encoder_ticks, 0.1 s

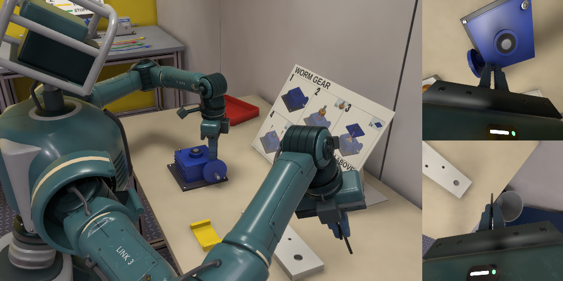R joints 114 80 -91 112 -91 87 -23, 453 -388 184, 44 0 -90, 74 -57 36, 4. L joints 90 37 -82 108 -87 98 -142, 422 123 77, 0 1 -100, 56 83 0, 9. Torso joints 315. Base. Camera 28 -831 666, 33 82 -47, 92 -38 -2
3340,2958,1014,3323,1007,3039,1782,4,3077,2464,1113,3278,1058,3163,432,9,315,0,0,2048

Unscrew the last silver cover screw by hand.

3342,2957,1015,3322,1009,3041,1782,0,3087,2463,1104,3277,1063,3160,768,0,314,0,0,2048
